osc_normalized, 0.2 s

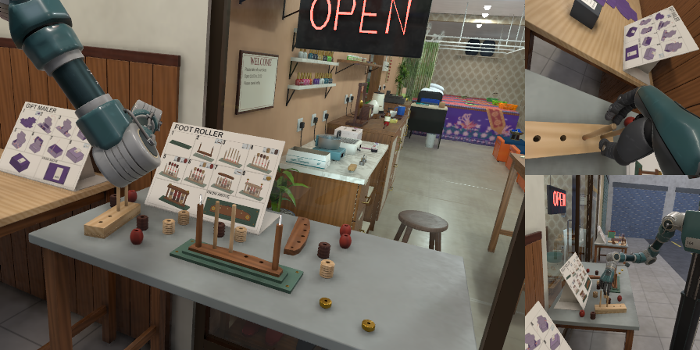R 380 -347 135, 1 -1 -100, 87 50 0, 29, tips 15 24 124, 23 68 125, 6 68 125, -10 40 66, -21 39 59. Base. Camera -784 -303 504, 88 -38 -28, -37 -93 9

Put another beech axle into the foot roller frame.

[-0.001, 0.003, -0.002, 0.000, 0.000, 0.000, 0.53, 0.000, 0.010, 0.000, 0.000, -0.016, 0.000, 0.000, -0.016, 0.000, 0.000, 0.000, 0.000, 0.000, 0.000, 0.000, 0.000, 0.000, 0.000]
